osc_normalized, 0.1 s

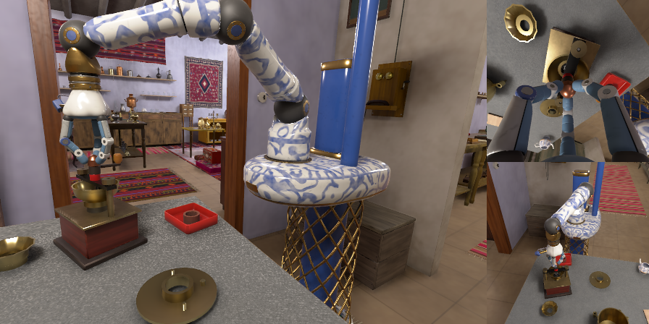R 626 -31 1009, -1 2 -100, -99 -15 1, 19, tips 0 -17 146, 15 8 146, -17 10 146. Base. Camera 641 644 1140, -52 -83 -22, -85 53 4

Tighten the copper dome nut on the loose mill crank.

[0.000, 0.000, 0.000, -0.013, 0.004, -0.207, 0.94, 0.000, -0.046, 0.025, 0.056, 0.026, 0.038, -0.052, 0.030, 0.038, 0.000, 0.000, 0.000]
